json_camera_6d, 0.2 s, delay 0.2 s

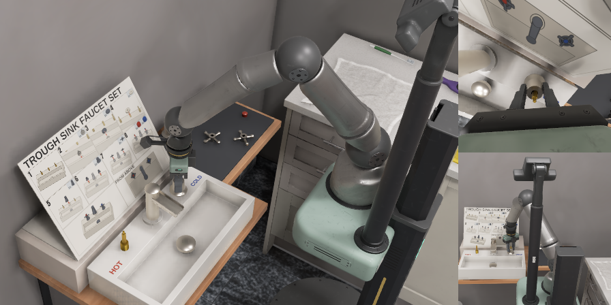R -140 83 1735, -7 72 69, -5 -69 72, 33. Camera 1382, 7 -72 -69
{"arm": {"position": [-0.140, 0.083, 1.735], "rotation": [-0.996, -0.014, -0.088, -0.054, -0.692, 0.720], "gripper": 0.033}}

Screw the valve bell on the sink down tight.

{"arm": {"position": [-0.139, 0.084, 1.734], "rotation": [-0.996, -0.017, -0.085, -0.050, -0.692, 0.720], "gripper": 0.045}}
